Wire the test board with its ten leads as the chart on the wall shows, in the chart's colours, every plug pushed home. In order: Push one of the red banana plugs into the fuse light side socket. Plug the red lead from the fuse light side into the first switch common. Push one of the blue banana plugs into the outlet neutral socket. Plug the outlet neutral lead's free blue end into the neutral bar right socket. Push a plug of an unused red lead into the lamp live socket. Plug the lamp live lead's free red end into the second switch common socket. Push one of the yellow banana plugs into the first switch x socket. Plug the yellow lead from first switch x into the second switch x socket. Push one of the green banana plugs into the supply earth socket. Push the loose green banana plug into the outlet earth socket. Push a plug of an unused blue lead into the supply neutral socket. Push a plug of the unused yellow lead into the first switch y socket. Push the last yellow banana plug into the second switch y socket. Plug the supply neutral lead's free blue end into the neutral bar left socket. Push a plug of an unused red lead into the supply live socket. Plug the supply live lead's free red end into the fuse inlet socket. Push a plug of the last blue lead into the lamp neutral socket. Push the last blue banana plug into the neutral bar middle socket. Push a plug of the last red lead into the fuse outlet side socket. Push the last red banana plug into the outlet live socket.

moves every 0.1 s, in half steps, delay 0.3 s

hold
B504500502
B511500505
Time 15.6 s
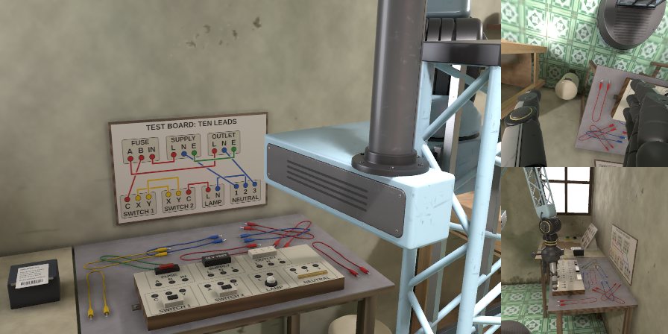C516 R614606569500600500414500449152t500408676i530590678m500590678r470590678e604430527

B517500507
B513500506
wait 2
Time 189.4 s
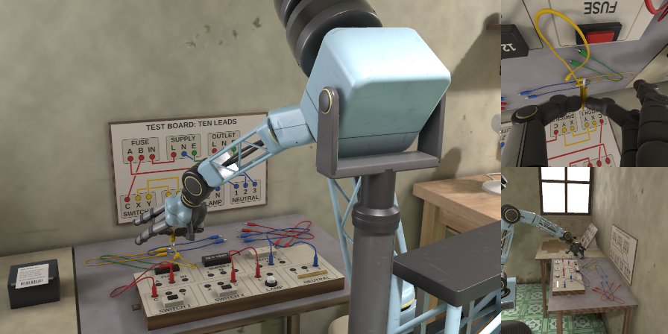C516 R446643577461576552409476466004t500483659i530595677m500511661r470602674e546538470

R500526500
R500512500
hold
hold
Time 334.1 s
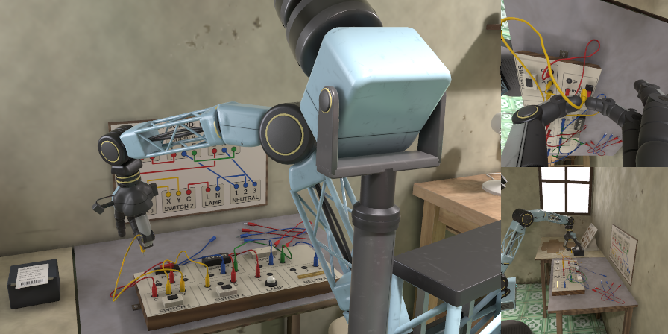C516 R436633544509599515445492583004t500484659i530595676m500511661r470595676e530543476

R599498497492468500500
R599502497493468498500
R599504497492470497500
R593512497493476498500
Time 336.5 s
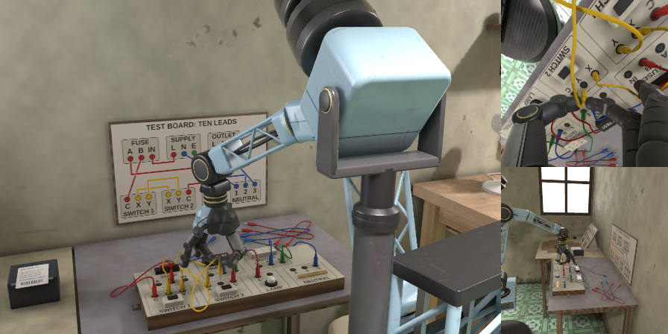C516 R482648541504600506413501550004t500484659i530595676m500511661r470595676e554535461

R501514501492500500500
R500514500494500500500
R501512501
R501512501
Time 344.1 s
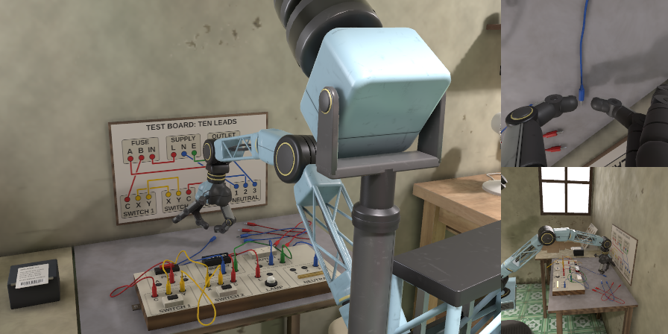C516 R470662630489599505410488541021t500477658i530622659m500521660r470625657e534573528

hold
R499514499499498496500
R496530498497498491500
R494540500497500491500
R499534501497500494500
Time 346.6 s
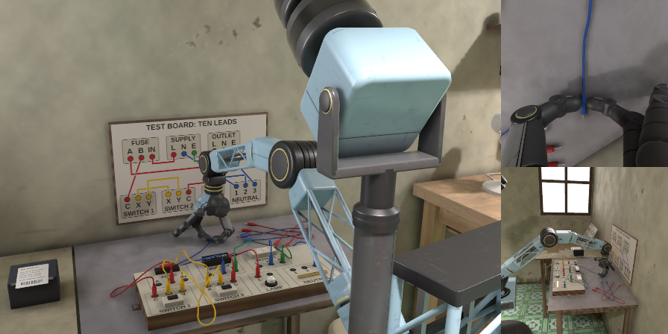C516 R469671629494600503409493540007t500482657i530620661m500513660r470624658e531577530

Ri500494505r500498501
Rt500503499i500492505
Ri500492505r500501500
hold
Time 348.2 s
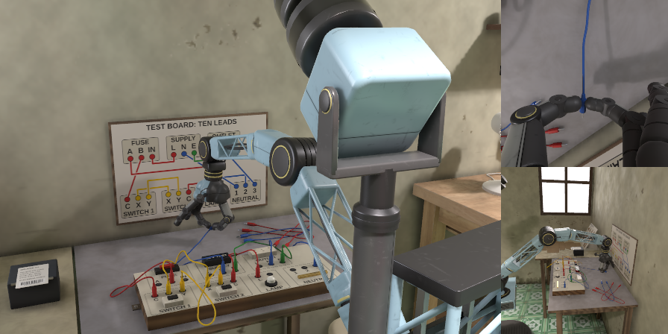C516 R470657629494600503409493541005t500483658i530613666m500511660r470612666e531575528

R550450483487552510500i500496503m500490495r500496503
R550470483487556512500t500507496m500489494r500496503
R547486483488556514500r500496502
R546496481490558515500t500508496m500488493
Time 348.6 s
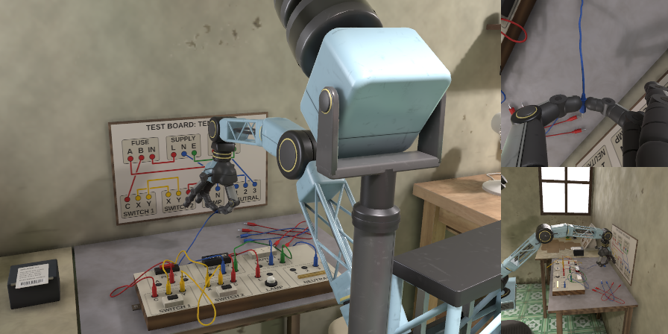C516 R477642626490599499422492562005t500483658i530609669m500511660r470608669e535570525

R544498483490558515500i500499501m500487493r500497501
R546498484491558517500t500509495i500498501m500486492r500495502
R547498483495558518500r500495503
R546500481498558518500t500510494m500485491r500495503
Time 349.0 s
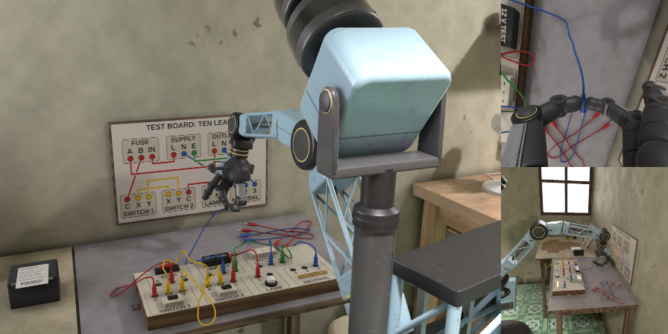C516 R485639623479598498453492588004t500484658i530607671m500511660r470603672e543562519

R546498481500558517500i500497501r500496502
R544498483500558517500i500496502r500496501
R546498481502558517500i500495502
R546498481505556517500i500495503
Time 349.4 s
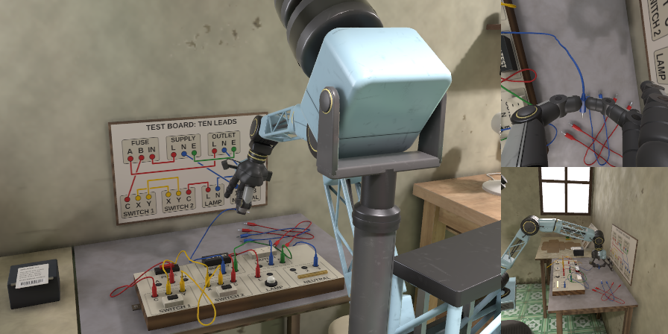C516 R494639619468595506493491599004t500484658i530604672m500511660r470598675e550553509

R546500481507556516500i500495502
R546498481508558514500
R544498480511558514500
R544498480512558513500i500499501r500500501
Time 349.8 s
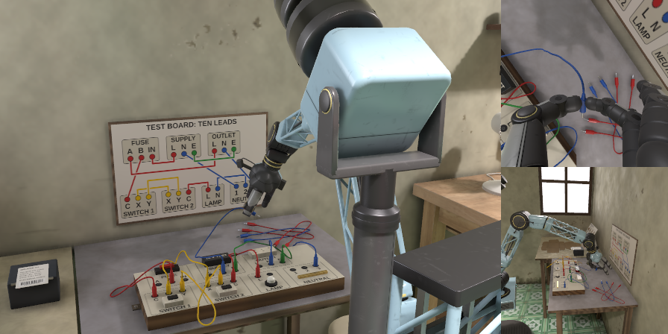C516 R503639616462590522534491594004t500484658i530598675m500511661r470595676e555545495

R549502479514558512500
R553506477514558509500
R554512476513554507500
R551518479513546505500
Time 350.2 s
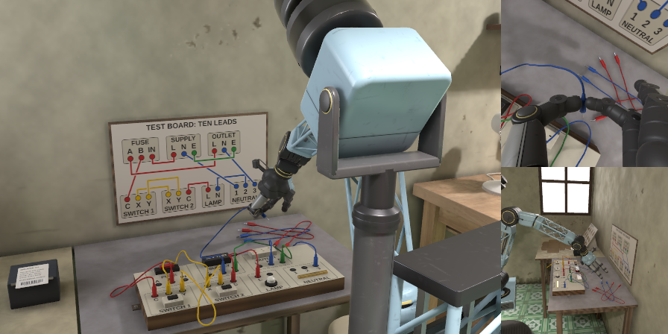C516 R512639613467584543569491572004t500484658i530596676m500511661r470595676e558539480

R543526481511536503500
R527534488507524502500
R514542495503512500500
R506546500501504499500
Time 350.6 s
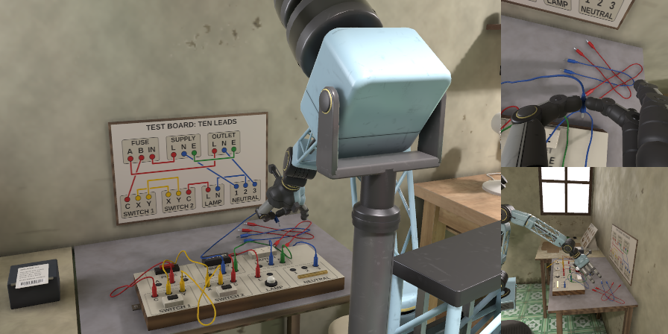C516 R523642609480578560590490542004t500484658i530595677m500511661r470595677e559536468

R501544499
R500538500
R500530500
hold
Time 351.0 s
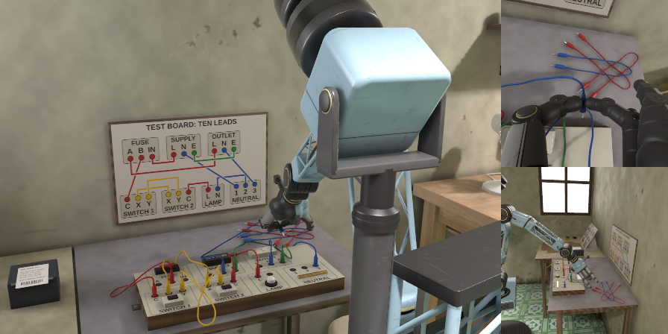C516 R526651607485576563593490535004t500484658i530595677m500511661r470595677e557536469

hold
R500500500
hold
hold
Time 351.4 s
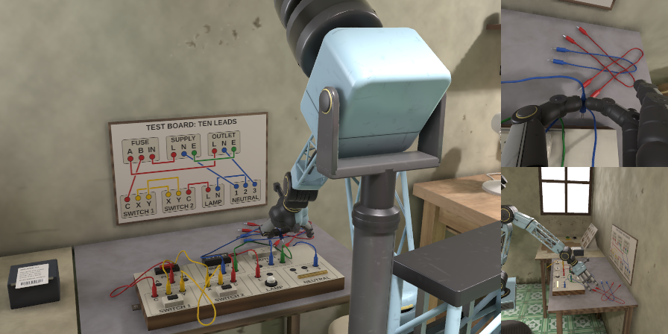C516 R526655607485576563593489535004t500484658i530595677m500511661r470595677e556537471

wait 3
R503506494t500508495i500500499m500488493
R504512490501500501500t500507496m500490495
R506514486t500506496m500491495
R506514486503500500500t500505497m500492496
R506510486m500493496
R506508486499500501500m500493497
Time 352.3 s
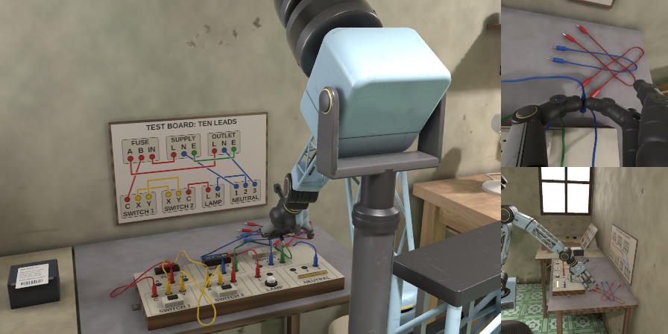C516 R527656606485576563593490535004t500484658i530594676m500511661r470595677e557537471

R503500489490502498500t500504497m500494497
R500496492480502494500
R496492493472502488500i500501500r500501499
R503490497469504488500t500504498r500502499
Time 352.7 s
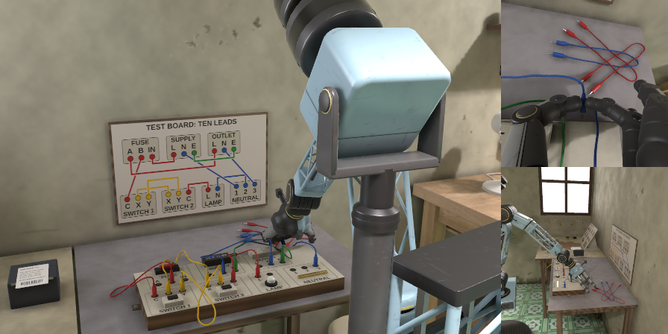C516 R528658604485575564593489535004t500484658i530595676m500511661r470595677e558536470

R503490497469504488500i500502499
R502492496469504488500i500502499r500502499
R502494496468504486500r500502499
R502494496468504486500i500502499r500502499e481514541
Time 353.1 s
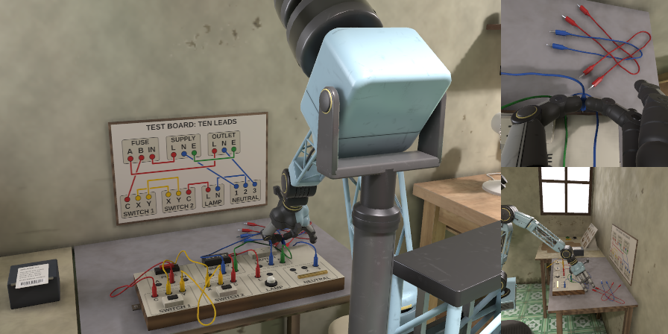C516 R528657602490585551593490535004t500484658i530596676m500511661r470595676e554537471

R500494497469502488500
R502494496469502488500
R500496494469502488500
R502498496468504486500
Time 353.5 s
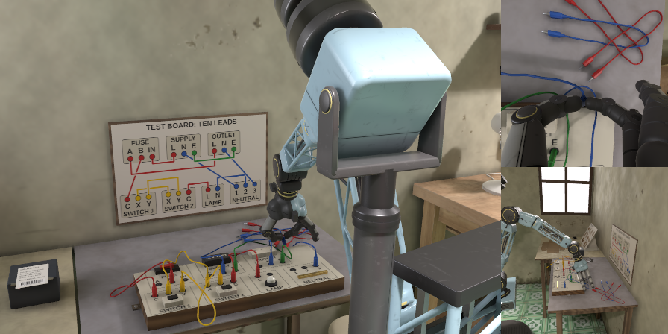C516 R528656600500595530593490534005t500484658i530598675m500511661r470598675e549540479

R503496497468504489500
R502498496468504489500i500501500r500502499
R502500496469504488500
R502500496469502488500
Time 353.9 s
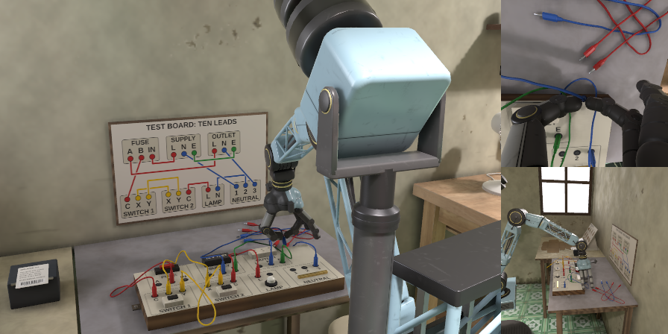C516 R529655599507599512593489535004t500484658i530599674m500511661r470598675e545543486

R500500497476502492500
R501502499487500495500
R501500499
hold
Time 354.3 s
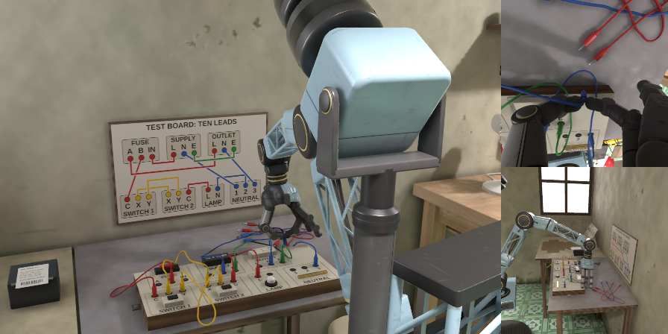C516 R529654597515598489593490535004t500484658i530600674m500511661r470600674e539550499

hold
Rt500505497i500502499m500492496r500502499
R500498500t500509494i500504498m500485491r500504498
R499494501t500514491i500502499m500478485r500502499
